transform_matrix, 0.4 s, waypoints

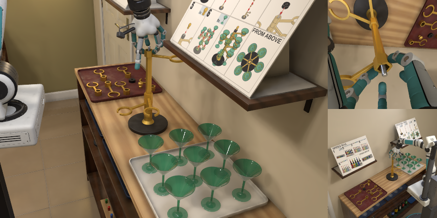R 578 124 1197, 26 28 -92, 51 78 38, 125, tips 0 -122 125, 27 -7 149, 26 36 146, -26 36 147, -15 -5 146. Base. Camera 351 -1014 1587, 21 85 -49, 97 -23 4
matrix: -0.823 0.506 0.259 0.578 0.565 0.776 0.278 0.124 -0.060 0.375 -0.925 1.197; gripper: 0.125; thumb: 0.000 -0.122 0.125; index: 0.027 -0.007 0.149; middle: 0.026 0.036 0.146; ring: -0.026 0.036 0.147; little: -0.015 -0.005 0.146
base: 0.000 0.000 0.000

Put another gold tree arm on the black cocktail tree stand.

matrix: -0.824 0.473 0.313 0.578 0.564 0.738 0.370 0.123 -0.056 0.481 -0.875 1.160; thumb: 0.000 -0.123 0.124; index: 0.021 -0.007 0.148; middle: 0.026 0.036 0.147; ring: -0.026 0.036 0.146; little: -0.008 -0.004 0.142
